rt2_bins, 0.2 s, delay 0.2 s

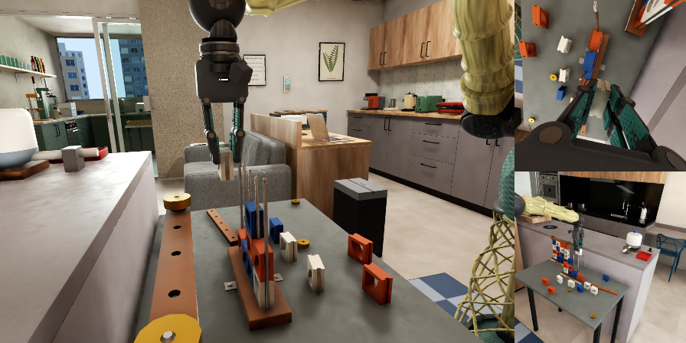R 910 -339 264, -1 -3 -100, 94 -35 0, 22. Base. Camera 1145 106 350, -55 -80 -24, -82 57 -3

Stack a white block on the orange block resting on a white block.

0 126 158 137 124 131 128 226 128 128 128
